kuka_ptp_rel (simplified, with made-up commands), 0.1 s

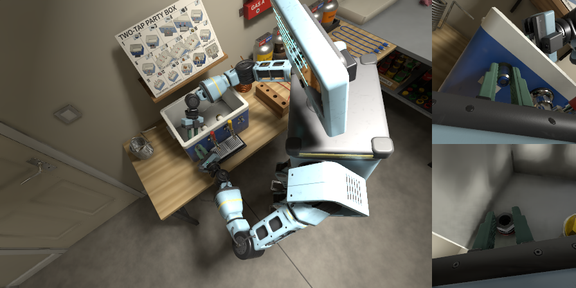R joints 85 20 -79 62 108 -61 -114, 581 -17 160, 0 67 -74, -58 -60 -55, 26. L joints 54 37 -74 100 -65 -20 -38, 533 33 164, 73 -68 0, -61 -65 45, 20. Torso joints 496. Base. Camera 199 438 1079, 24 -42 -87, -96 -21 -16

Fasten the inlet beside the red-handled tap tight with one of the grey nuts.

R: GRIP(0.0)
L: PTP_REL {A1 2.14, A2 0.31, A3 -2.74, A4 -0.11, A5 -0.97, A6 -1.32, A7 -8.37}
L: GRIP(0.0)
